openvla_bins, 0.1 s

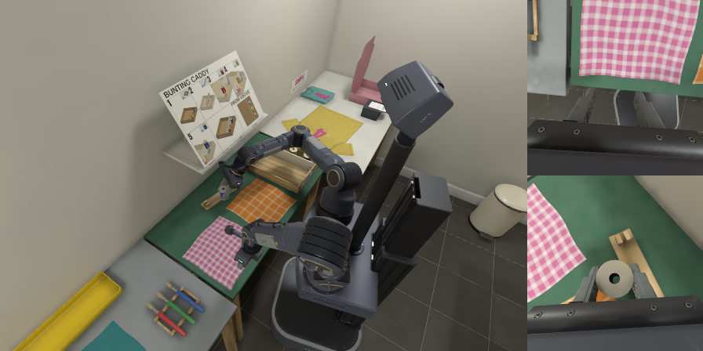R -191 78 1283, -54 74 40, -44 -66 61, 43. L -67 305 1007, -20 59 78, 53 -60 60, 55. Base. Camera 1065, 2 -69 -72

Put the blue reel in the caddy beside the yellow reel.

144 120 135 128 126 127 75 128 128 128 128 128 128 128 128 128 128
